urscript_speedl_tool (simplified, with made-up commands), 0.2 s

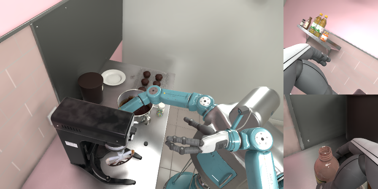R -262 1025 718, -64 72 -26, -38 0 93, 40, tips 15 17 125, 21 72 125, 4 73 125. L 154 458 312, -80 23 56, 60 16 78, 96, tips 15 12 123, 21 -106 124, 4 -106 125. Camera 1076, 6 71 70, 100 -8 0

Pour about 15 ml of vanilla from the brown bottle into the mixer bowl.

right: speedl(in_tool([0.033, -0.002, -0.043, 0.00, 0.00, 0.00]), a=5)
right: rq_move(187)
right: set_thumb([0.000, 0.000, 0.000])
right: set_index([0.000, 0.000, 0.000])
right: set_middle([0.000, 0.000, 0.000])
left: speedl(in_tool([0.000, 0.000, 0.000, 0.00, 0.00, 0.00]), a=5)
left: rq_move(0)
left: set_thumb([0.000, 0.000, 0.000])
left: set_index([0.000, 0.000, 0.000])
left: set_middle([0.000, 0.000, 0.000])
